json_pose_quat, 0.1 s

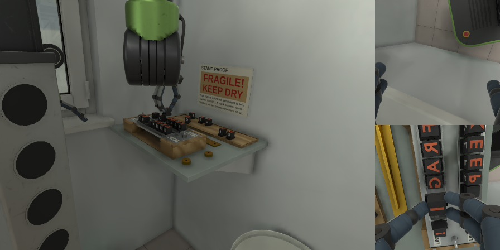R 385 -84 115, -5 2 -100, -91 42 6, 20, tips 0 -19 145, 12 17 147, -12 17 146. L 153 193 52, 32 -11 -94, -88 32 -34, 126, tips 0 75 145, 12 -74 147, -12 -74 147. Base. Camera -312 -472 309, 87 37 -31, 41 -91 4
{"right": {"position": [0.385, -0.084, 0.115], "rotation": [0.015, 0.538, -0.843, -0.024], "gripper": 0.020, "thumb": [0.000, -0.019, 0.145], "index": [0.012, 0.017, 0.147], "middle": [-0.012, 0.017, 0.146]}, "left": {"position": [0.153, 0.193, 0.052], "rotation": [0.102, -0.564, 0.807, -0.142], "gripper": 0.126, "thumb": [0.000, 0.075, 0.145], "index": [0.012, -0.074, 0.147], "middle": [-0.012, -0.074, 0.147]}, "base": [0.000, 0.000, 0.000]}

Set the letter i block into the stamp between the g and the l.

{"right": {"position": [0.386, -0.083, 0.105], "rotation": [0.015, 0.541, -0.840, -0.023], "gripper": 0.005, "thumb": [0.000, -0.016, 0.144], "index": [0.012, 0.014, 0.146], "middle": [-0.012, 0.015, 0.146]}}
